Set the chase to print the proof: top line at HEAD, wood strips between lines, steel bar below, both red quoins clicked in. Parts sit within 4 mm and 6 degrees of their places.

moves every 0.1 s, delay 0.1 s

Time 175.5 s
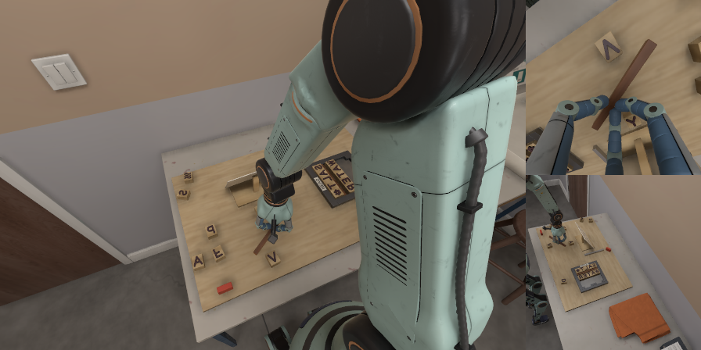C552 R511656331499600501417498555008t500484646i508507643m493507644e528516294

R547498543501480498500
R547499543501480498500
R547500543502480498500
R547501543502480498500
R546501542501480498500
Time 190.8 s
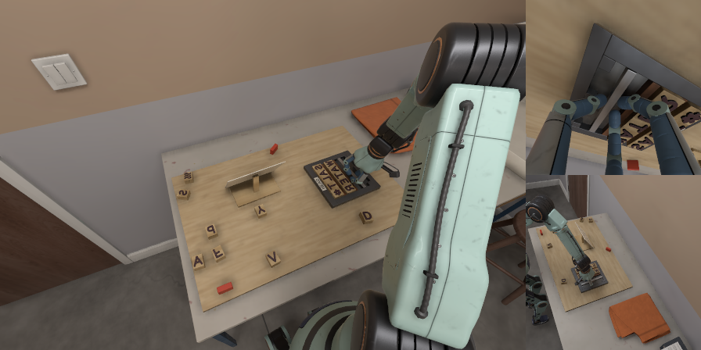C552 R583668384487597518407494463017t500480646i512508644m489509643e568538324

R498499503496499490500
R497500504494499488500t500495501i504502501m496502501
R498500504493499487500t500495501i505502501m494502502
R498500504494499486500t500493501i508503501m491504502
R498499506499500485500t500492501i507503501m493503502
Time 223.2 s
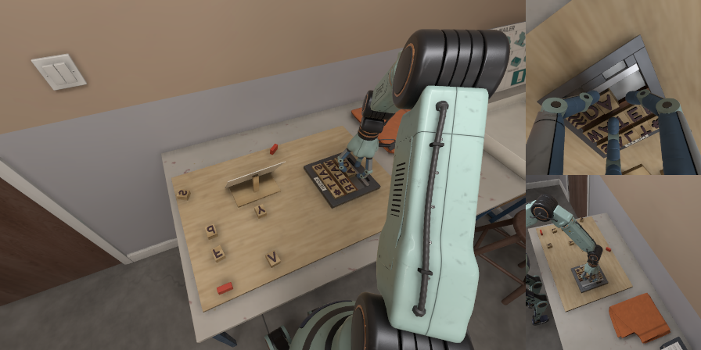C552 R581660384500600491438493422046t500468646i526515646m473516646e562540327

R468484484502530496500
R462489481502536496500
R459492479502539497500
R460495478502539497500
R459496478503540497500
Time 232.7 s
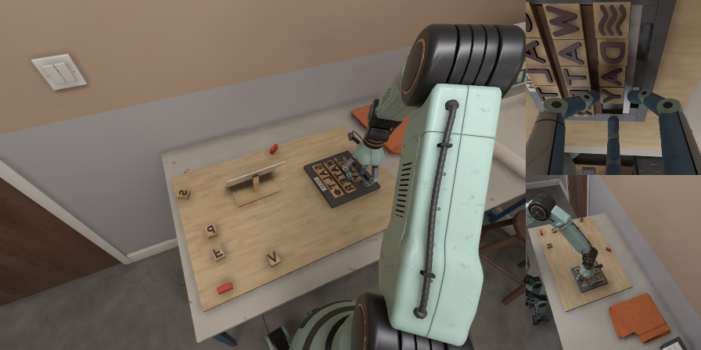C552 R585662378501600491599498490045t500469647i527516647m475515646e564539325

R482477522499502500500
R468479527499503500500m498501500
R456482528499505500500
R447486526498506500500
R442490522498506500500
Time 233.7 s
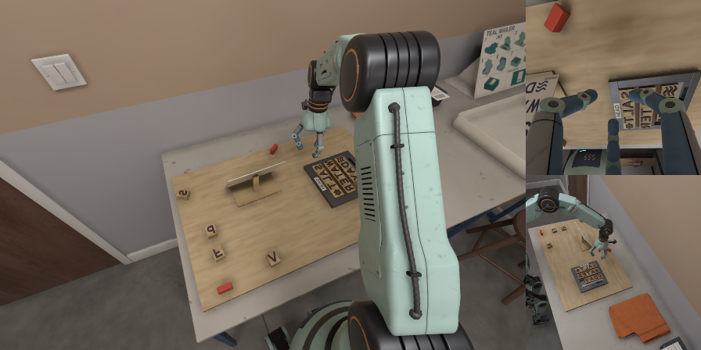C552 R540647397500599486596497474053t500465647i530517647m470517646e542543330

R438498500498507500500
R439498498498506500500
R440499496498506500500
R439500494498507500500
R440501491498507500500
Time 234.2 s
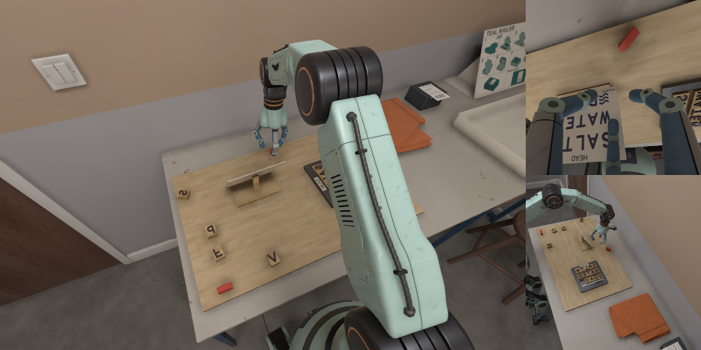C552 R506646397499598482592494462053t500465647i530517647m470517646e527550331

R439501488498507500500
R441501487498506500500
R440502484498506500500
R441503481498507500500
R442504478498507500500
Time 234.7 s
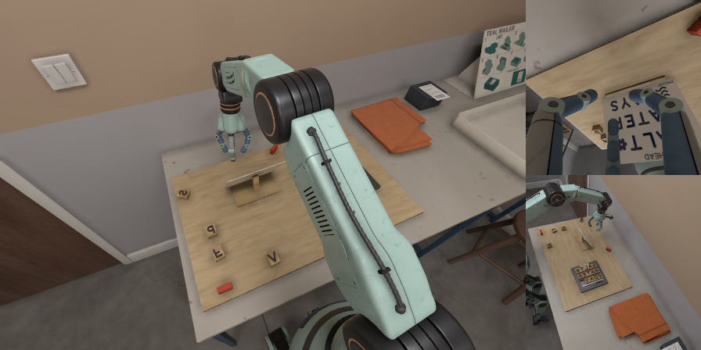C552 R473646391497598478587491452053t500465647i530517647m470517646e512558330

R445504475498506500500
R448505471498506500500
R451507468498506500500
R459508467498505500500
R469510467498503500500
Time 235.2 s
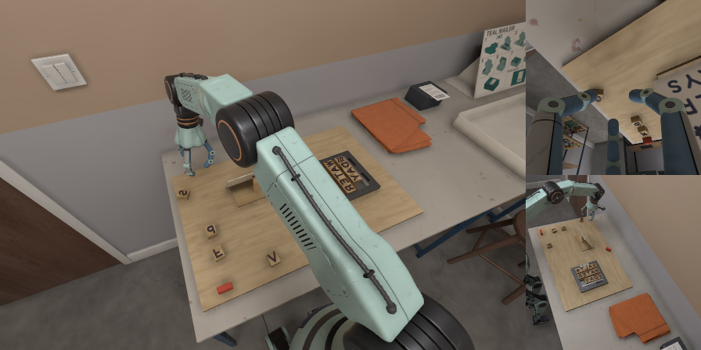C552 R443649376496597475580489442053t500465647i530517647m470517646e497565325

R479511471499502500500
R488511477499502500500
R494510485
R498507493
R500504498
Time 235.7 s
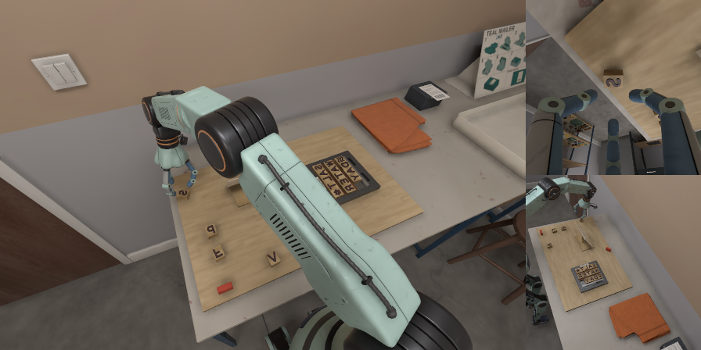C552 R433655362495596473578487439053t500465647i530517647m470517646e491563320

hold
hold
hold
hold
R500506500
R500512499
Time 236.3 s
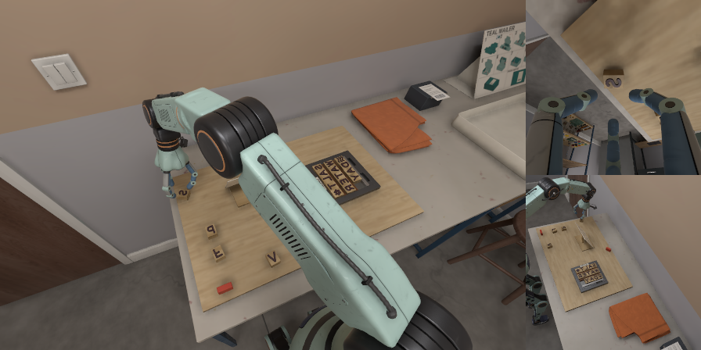C552 R433656361495596473578487439053t500465647i530517647m470517646e491563320

R500516499
R500516500
R500515500
R500511500t500505500i495497500m504498500
R500507500
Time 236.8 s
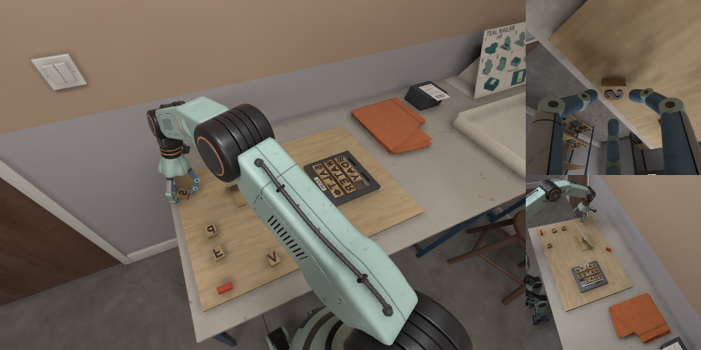C552 R433664361495596473578487439053t500465647i530517647m470517646e490567321

R500504500t500505500
Rt500505500i495497500m504498500
Rt500505500m504498500
Rt500499500i500499500m504498500
Rt500502499i497497498m501499499
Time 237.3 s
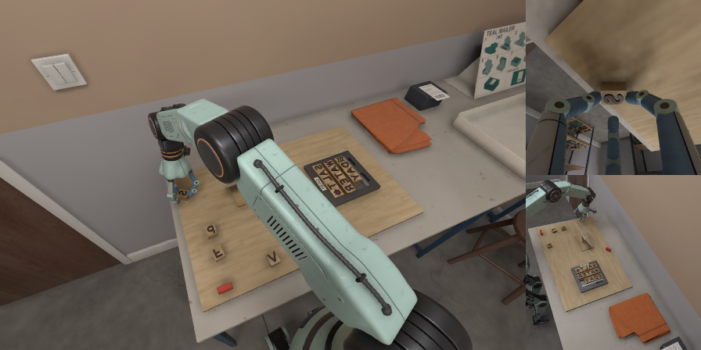C552 R433665361495596473578487439040t500472647i524515647m476514646e490568321

Rt500505498i493494497m504497498
Rt500507498m504497498
R500500502
R500496507
R501490514m501500500
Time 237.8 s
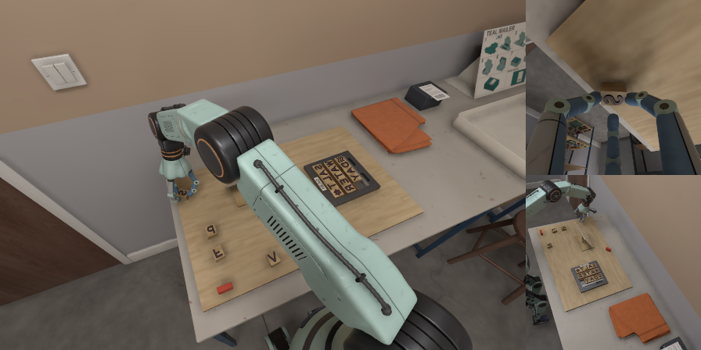C552 R433665362495596473578487439035t500472646i522515646m481511644e490569321

R505485524500499500500
R512482533500498500500
R525483539501497500500
R539485540501496500500
R549488537500495500500i496493498
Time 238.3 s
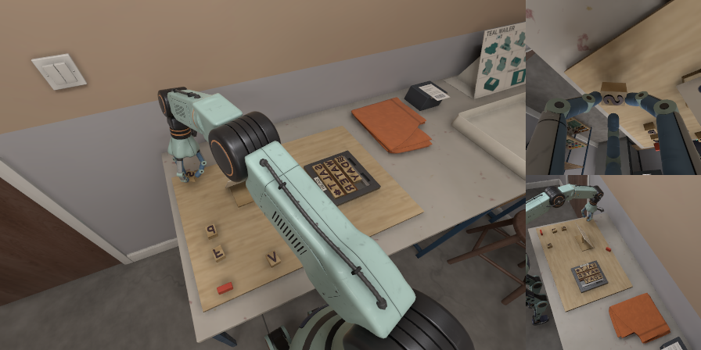C552 R441657378496596473580487441035t500473646i522515646m481511644e494575326

R554491530500494499500
R559493525501493499500
R561494521501493499500
R562495517501493499500
R561497514500494499500
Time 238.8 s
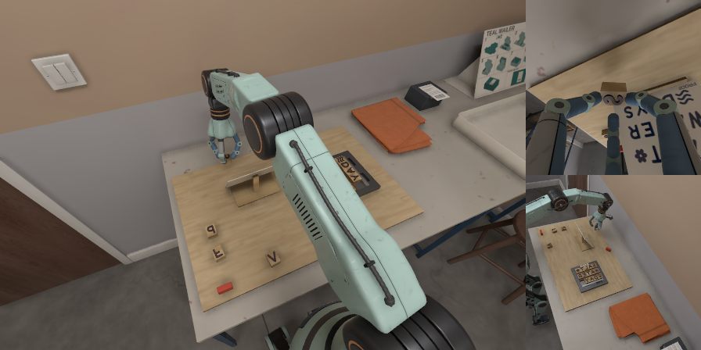C552 R472653392499597474586487451035t500472646i522515646m481511644e508569334

R562497511500494499500
R563498510500493499500
R563498507501493499500
R563499505501493499500
R563499503500493499500i496492498
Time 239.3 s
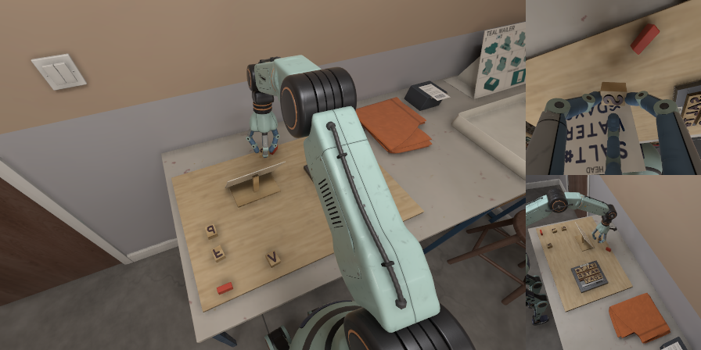C552 R506652398503597475591487462035t500472646i522515646m481511644e524559336

R563500501500493499500
R562500499500493499500
R563500497500493499500
R564501494500493499500
R563501492500493498500
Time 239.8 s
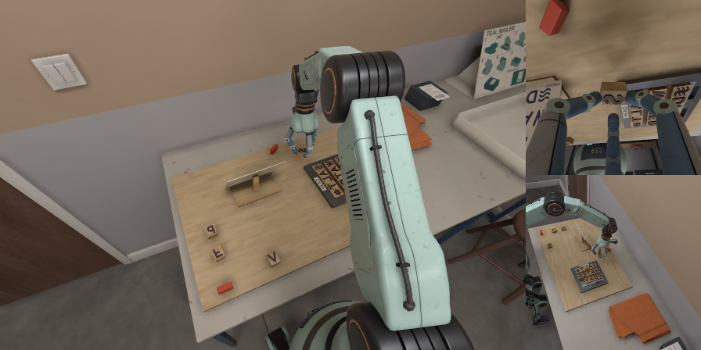C552 R541652397507597476596486474035t500472646i523514647m481511644e539552335

R562502488499494498500
R560502485499494499500
R558503479500494499500
R557504474500494499500
R546506469500495499500
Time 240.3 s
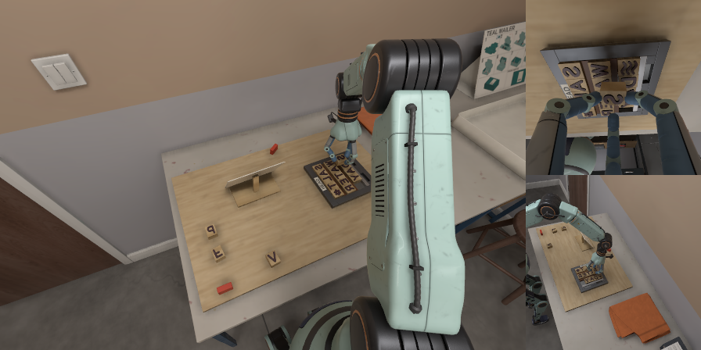C552 R574653389512597477598485485035t500472646i523514647m481511644e554546332

R535507467500496499500
R521506468
R511506472499499499500
R505505480
R502503488
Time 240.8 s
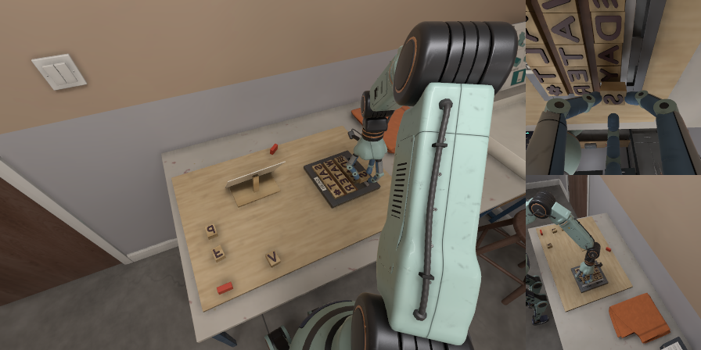C552 R588657373514596477598483490035t500472646i523514647m481511644e561538326

R500501495
hold
hold
R500500500
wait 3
R499504500500500499500
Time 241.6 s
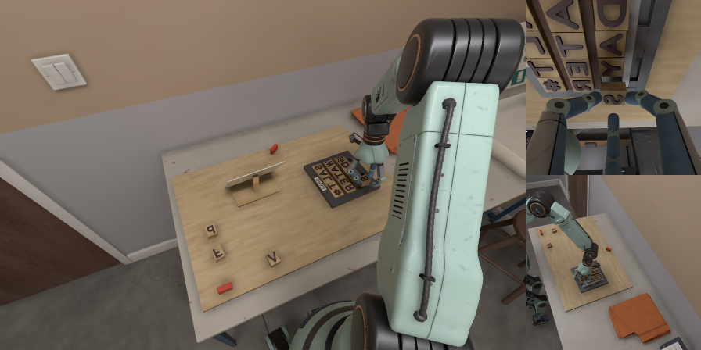C552 R588657370514596477598483490035t500472646i523514647m481511644e561537324

R499508500500500498500
R499508500501500496500
R498506501502500496500
R498503501
R499502502
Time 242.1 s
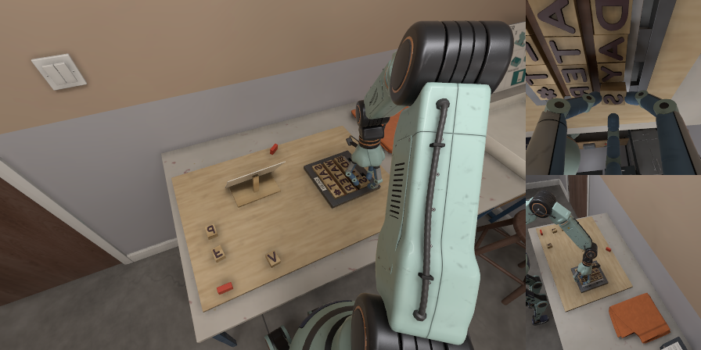C552 R588660371519596478597479490035t500472646i523514647m481511644e559538326

R499502502
R499503501
R498502499
R498501499
R499502500499500502500
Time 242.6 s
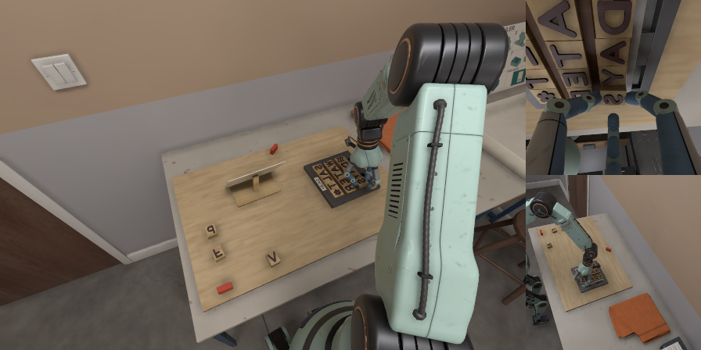C552 R587662371519596478597479490035t500472646i523514647m481511644e559539326

R501504501498500505500
R503505501497500507500
R504504501496500508500
R503503501
hold
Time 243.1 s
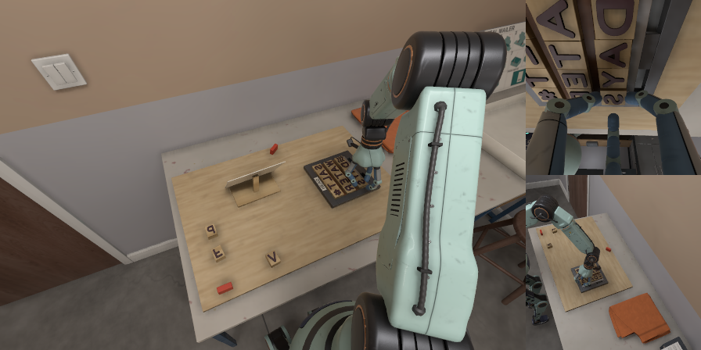C552 R588663371509596474599488491035t500473646i523514647m481511644e562542328

hold
hold
R501499500t500503499i498496499
Rt500500501i499500500
Rt500498500i502501500m498501500
Rt500496500i503502500m496502500
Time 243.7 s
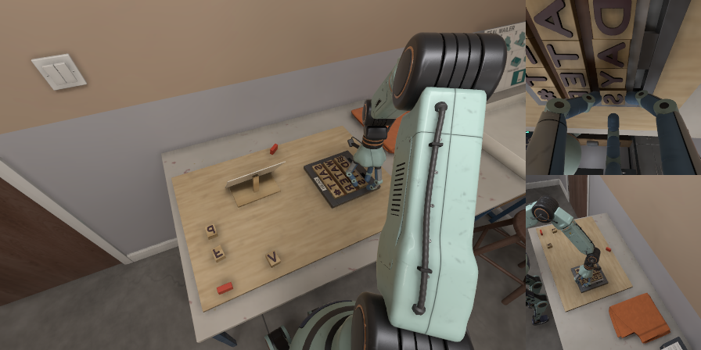C552 R588663371509596474599488491036t500472647i524514647m481511644e563542328

Rt500497499
Rt500499500i503501500m496502501
R500499500
R500492501500500501500
R498485502500498501500t500505500i495497500m502499502
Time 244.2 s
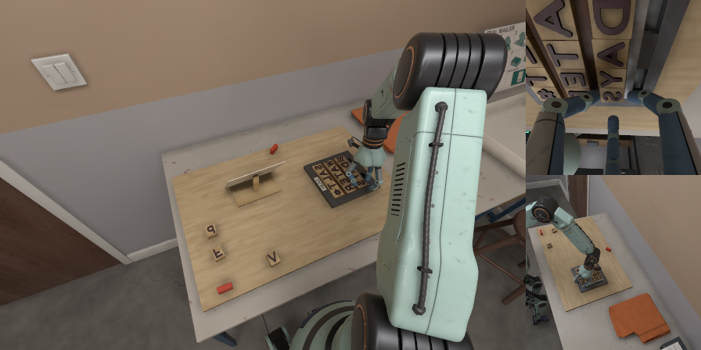C552 R588663371509596474599488491044t500469647i527516647m477513645e563542328

R489481506500490503500
R479480512500480506500t500505500m502499501
R471483518500471509500t500504499i495497498m504498499
R465487522501465510500t500501500i499499500m500500499
R461492523501462510500
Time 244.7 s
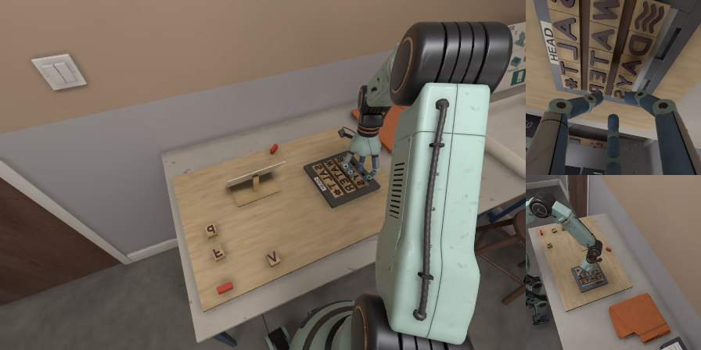C552 R580654376508597476598497518035t500475647i522513647m479512647e559538326

R460494524501461510500m499501500
R460496524501461510500
R460497525502460509500
R460498524502459509500
R460498524502460508500
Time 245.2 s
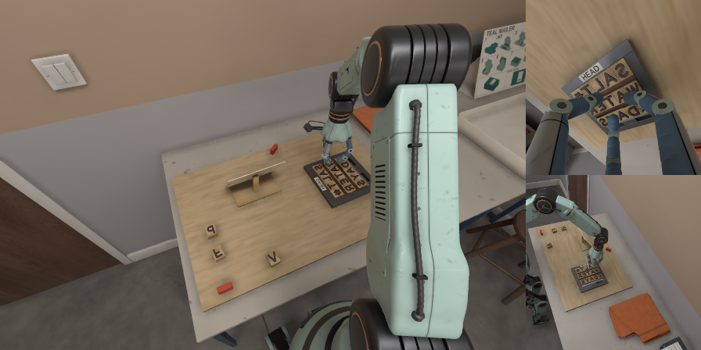C552 R558651390505599484560510579035t500475647i522513647m479513646e549540328

R460500524503460507500
R461500524503460507500
R460500524503459506500
R461501524503460505500
R461502524503460505500
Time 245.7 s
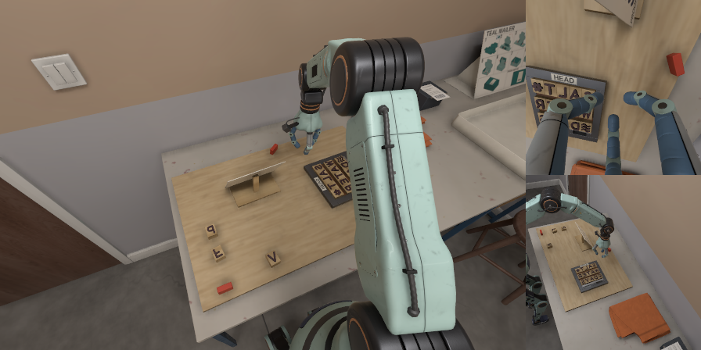C552 R536650403502600492486509599035t500475647i522513647m479513646e540546332

R462503523504461504500
R465505521504464503500
R470505518503469502500
R476507515503476502500
R482508512502482502500
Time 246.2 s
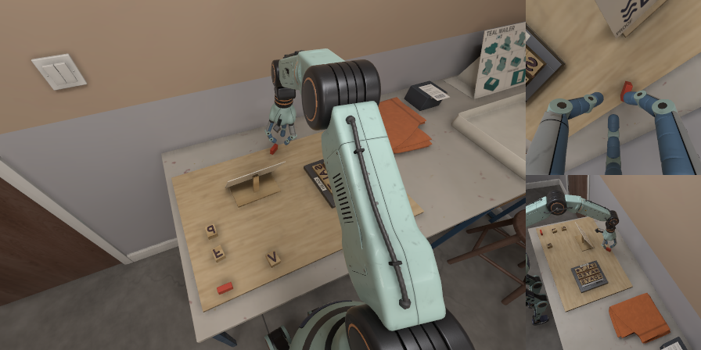C552 R517652415500600498426501567035t500475647i522513647m479513646e532557337

R490508507501489501500
R495508503501495500500
hold
R500502500
hold
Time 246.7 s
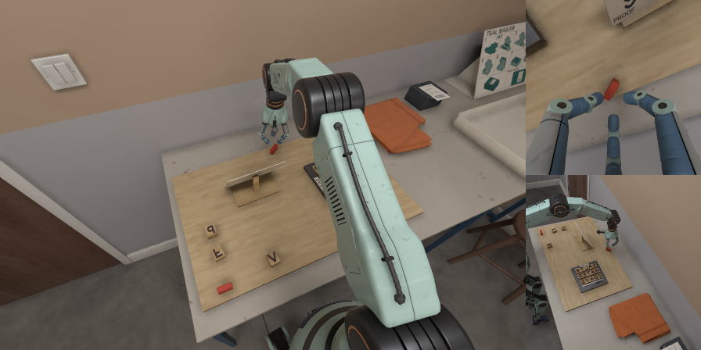C552 R511656419499600500415499552035t500475647i522513647m479513646e529562339

hold
hold
R500505499
R500511499
R500516499
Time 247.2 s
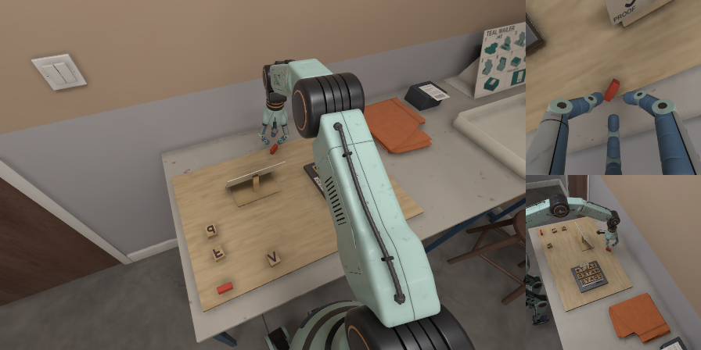C552 R512657418499600500415499553035t500475647i522513647m479513646e529563339

R499517500t500505500i495497500m504497501
R499514500m508495501
R500511500t500505500i494497499m508495500
R500507500t500505500i494497500
R500504500t500505500i495497500
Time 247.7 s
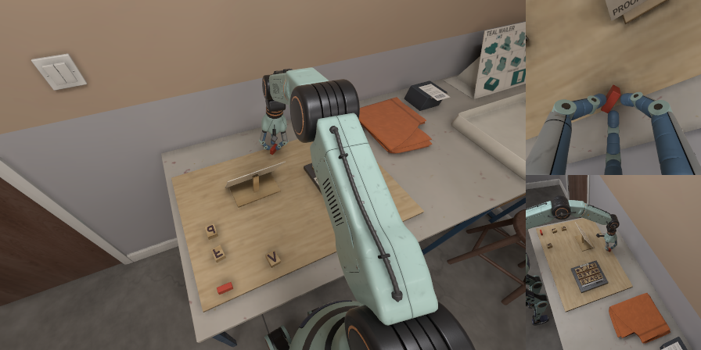C552 R511665418499600500415499553022t500480647i517510647m485509647e529567340

Rt500502499i497498498m503498498
Rt500506496i493495495m509495495
Rt500510495i489493493m513492493
Rt500510495m512492493
Rt500510496i491494495m510492494
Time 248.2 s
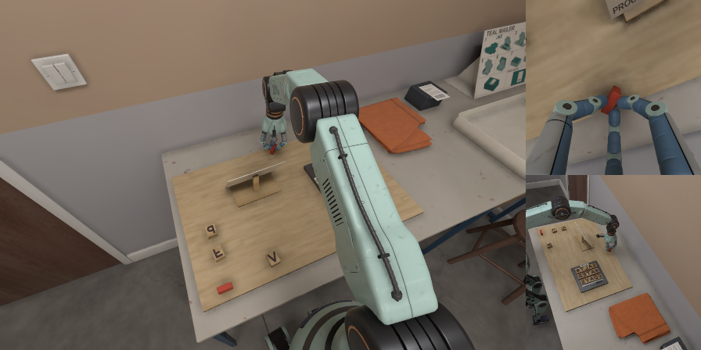C552 R511665418499600500415499553013t500482646i511508644m491508645e529567340

hold
R500499500
R501492500500499500500i495494496
R503485499500498500500
R513479497500495500500
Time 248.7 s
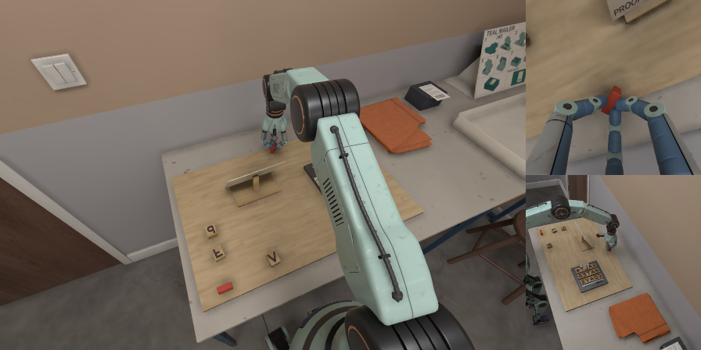C552 R512663418499600501414499552010t500482646i508507643m493507644e529566340

R525477494500491500500
R540479491500486500500t500511495i496494497m506492495
R551485487500481500500
R557491486499478499500
R560494486499478499500
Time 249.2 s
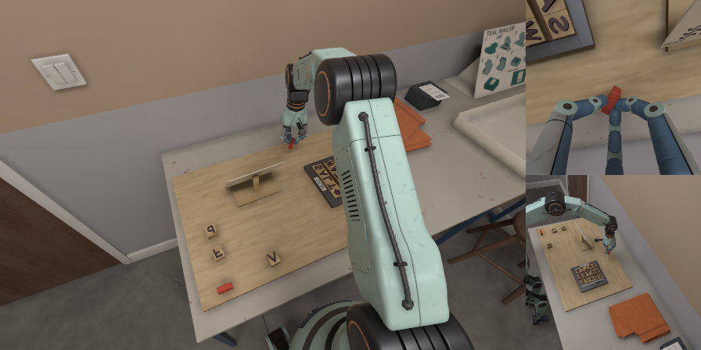C552 R531653413499600501404499529010t500482646i508507643m493507644e537553336

R560497485499478499500m505491496
R560499485500477499500
R558501486500477499500
R556502486499478499500i497493498
R551503487499480499500
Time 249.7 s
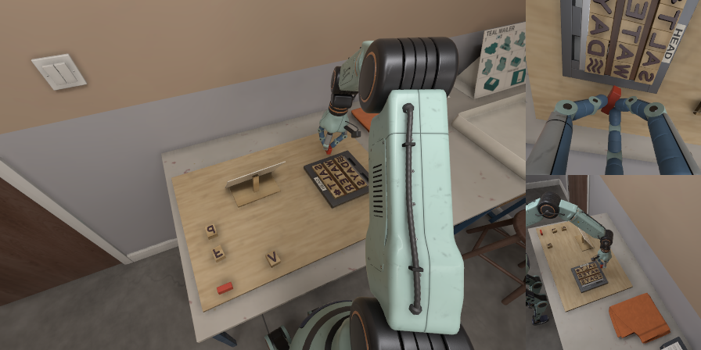C552 R563652406500600501401500487010t500482646i508507643m493507644e552545332

R546505488500483499500
R536507491500486499500
R527509493500490499500m505490495
R515510497499494499500
R506509499
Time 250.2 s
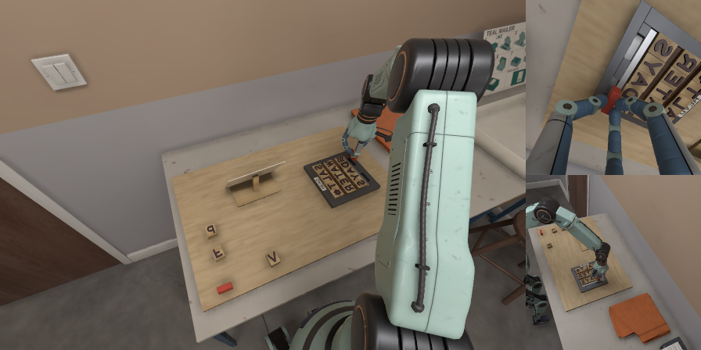C552 R584656400501600501408501462010t500482646i508507644m493507644e562545330

hold
R500501500
hold
hold
Ri498493497m504490495
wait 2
R499503499500500497500
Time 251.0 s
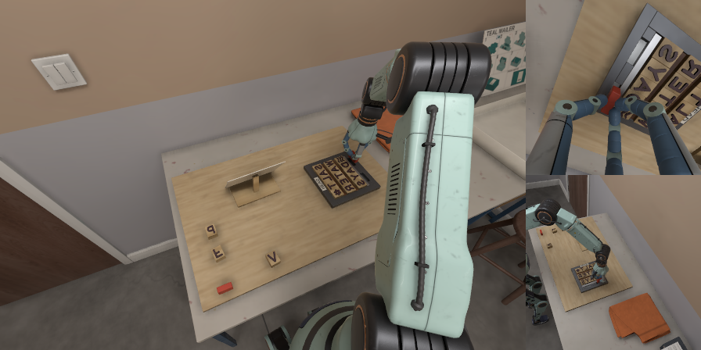C552 R584658400502600500408502461010t500481646i508506644m493507644e563547331

R498507499500500495500
R498507500i499494498m503490496
R499507500
R500506500
R500505500
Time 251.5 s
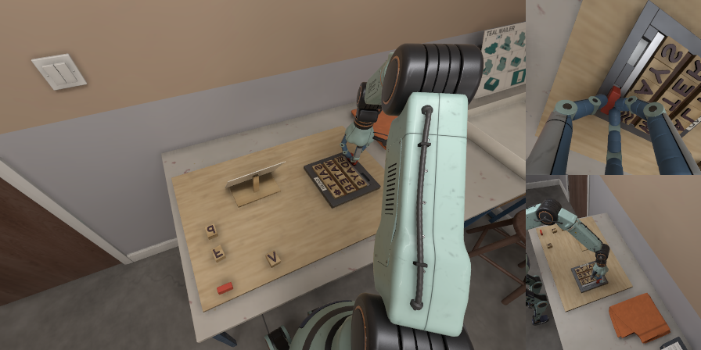C552 R584661400506600500408505461010t500481646i508506644m492507644e562547332

R500503500
R500503500
hold
hold
R500503500t500517491i496491496m506487494
